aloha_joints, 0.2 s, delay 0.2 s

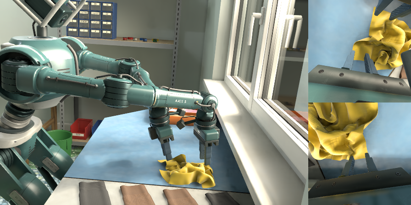R joints 87 9 -99 35 96 -76 -170, 652 -132 773, 9 4 -100, -29 96 1, 33. L joints 86 -16 -99 53 76 -81 89, 519 -130 776, 25 7 -97, 30 -95 1, 30. Torso joints 268. Base. Camera 511 -1102 1242, -5 96 -28, 100 7 6
[1.501, -0.281, -1.721, 0.917, 1.330, -1.409, 1.550, 0.27, 1.511, 0.149, -1.732, 0.619, 1.668, -1.325, -2.969, 0.30, 0.268, 0.000, 0.000, 0.000]

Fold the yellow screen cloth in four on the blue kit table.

[1.473, -0.290, -1.733, 0.891, 1.315, -1.388, 1.541, 0.27, 1.488, 0.140, -1.730, 0.599, 1.660, -1.308, -2.979, 0.30, 0.268, 0.000, 0.000, 0.000]
